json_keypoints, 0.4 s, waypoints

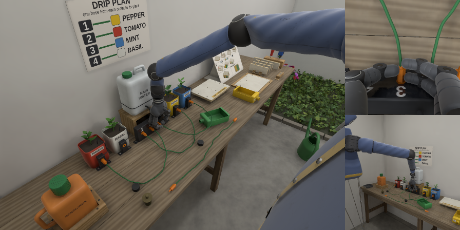R 891 -212 801, 0 0 -100, -10 100 0, 5, tips 0 -17 159, 15 7 161, -15 14 160. Base. Camera 165 292 1566, 61 -51 -61, -65 -76 -2
{"arm": {"points": [890.9, -212.6, 921.0, 891.8, -224.6, 800.9, 889.4, -199.5, 801.1], "thumb": [0.0, -17.2, 158.9], "index": [15.2, 7.0, 160.7], "middle": [-15.2, 14.0, 160.4]}, "base": [0.0, 0.0, 0.000]}

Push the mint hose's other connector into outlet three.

{"arm": {"points": [897.5, -212.3, 923.4, 898.7, -221.8, 803.4, 896.9, -201.9, 803.5], "thumb": [0.0, 5.4, 143.9], "index": [15.2, -12.1, 148.5], "middle": [-15.2, -4.8, 149.1]}, "base": [0.1, 0.0, 0.000]}
